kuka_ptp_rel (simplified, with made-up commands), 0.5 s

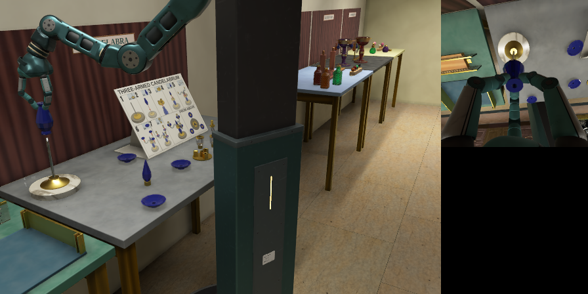R joints -48 40 77 18 -81 155, 427 439 300, 0 0 -100, -24 -97 0, 18, tips 0 -18 151, 15 9 152, -15 9 152. Torso joints 826. Base. Camera -878 635 587, 78 -52 -35, -56 -83 -2

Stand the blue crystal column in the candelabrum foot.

PTP_REL {A1 -0.62, A2 1.00, A3 -3.91, A4 -0.92, A5 1.59, A6 -0.24}
GRIP(3.0)
SET_middle({middle_x 0.0, middle_y 1.0, middle_z 0.0})
